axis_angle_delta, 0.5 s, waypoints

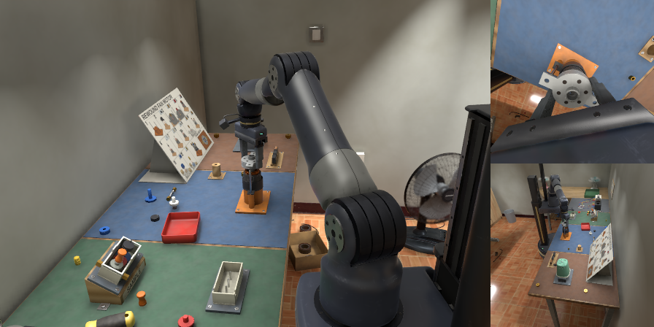R 237 -596 154, 0 0 -100, 56 -83 0, 68. Base. Camera 264 595 668, 0 -92 -40, -100 3 -5

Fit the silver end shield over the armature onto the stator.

position: 0.0 0.0 -1.3; gripper: 5.8
base: 0.0 0.0 0.0
